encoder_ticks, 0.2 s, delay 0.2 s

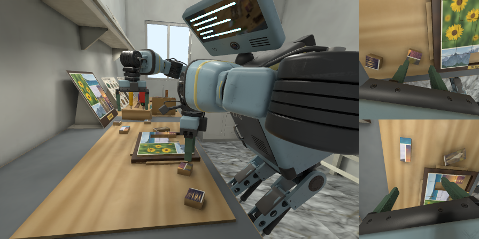R joints 138 20 -97 75 -75 93 -53, 589 -103 150, 0 0 -100, -95 -30 0, 110. L joints 127 51 -91 133 95 -91 60, 383 195 67, 0 1 -100, -36 -93 -1, 51. Torso joints 338. Base. Camera 488 651 291, -15 -96 -25, -99 14 4
3617,2272,944,2898,1197,3102,1443,110,3495,2630,1014,3556,3125,1018,2736,51,338,0,0,2048

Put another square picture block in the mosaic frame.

3606,2279,938,2885,1190,3094,1451,70,3495,2629,1014,3555,3125,1018,2736,51,338,0,0,2048
